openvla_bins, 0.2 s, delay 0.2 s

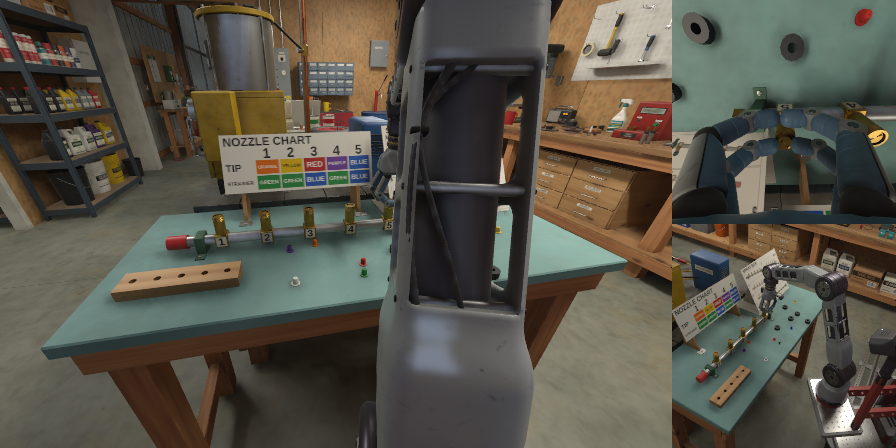R 150 -51 688, 0 87 49, -98 9 -17, 0, tips 18 -11 128, 18 4 127, -18 15 131, -18 -14 130. Base. Head -47 27. Camera 366, 0 -89 -46

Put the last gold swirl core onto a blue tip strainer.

128 128 128 120 129 126 14 128 128 128 128 128 128 128 127 128 128 129 128 128 128 128 128 128
